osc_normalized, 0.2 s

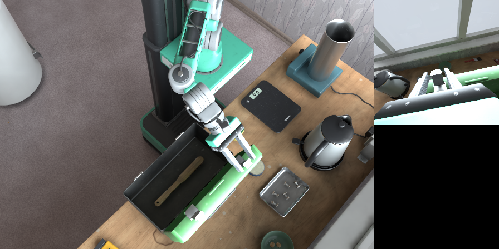R 529 -322 374, 78 2 -63, 2 -100 0, 48. Camera 715 -762 1591, -30 30 -90, 72 70 -1

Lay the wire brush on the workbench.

[-0.161, -0.031, 0.053, 0.021, 0.014, -0.120, -0.02]
